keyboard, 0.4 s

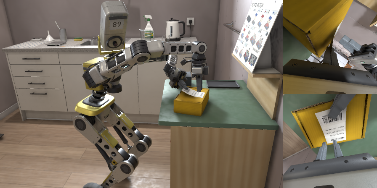R 282 433 1141, 7 100 -3, 40 0 91, 22. L 219 453 1200, 30 30 -90, 39 -91 -17, 0. Base. Camera 1348, -1 37 93, 100 4 0

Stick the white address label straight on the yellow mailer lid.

R> d8 f29 w15 L> a2 f7
